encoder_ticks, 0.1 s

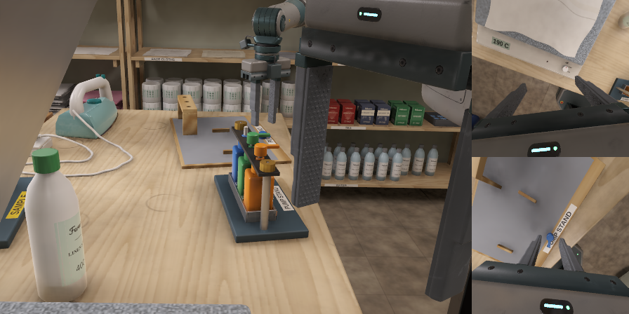R joints 81 63 -89 130 -98 87 125, 455 -309 922, 0 0 -100, -84 -54 0, 46. L joints 109 86 -89 103 96 -109 48, 443 598 1110, 0 0 -100, 50 -86 0, 128. Torso joints 721. Base. Camera 545 895 1278, -1 -93 -36, -100 0 3
2970,2764,1035,3526,935,3041,3465,46,3291,3028,1032,3222,3139,809,2597,128,721,0,0,2048

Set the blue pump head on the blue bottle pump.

2942,2759,1023,3517,902,3021,3457,46,3291,3028,1032,3222,3139,809,2597,128,721,0,0,2048
